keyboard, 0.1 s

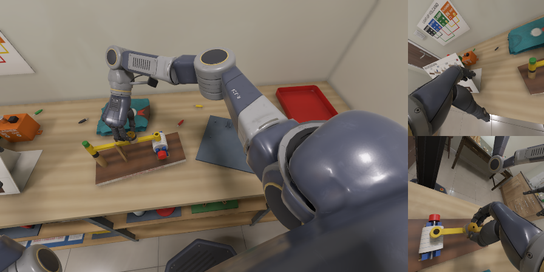R -256 498 381, -2 100 -1, -25 -1 -97, 20, tips 15 28 124, 23 64 125, 6 62 125, -10 43 56, -22 42 51. L -525 415 214, 0 100 0, 57 0 -82, 96, tips 15 12 123, 21 -106 124, 4 -106 125, -13 -107 122, -28 -104 102. Base. Camera 674, 0 80 60, 100 0 0

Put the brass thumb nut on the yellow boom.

R> f1 x15
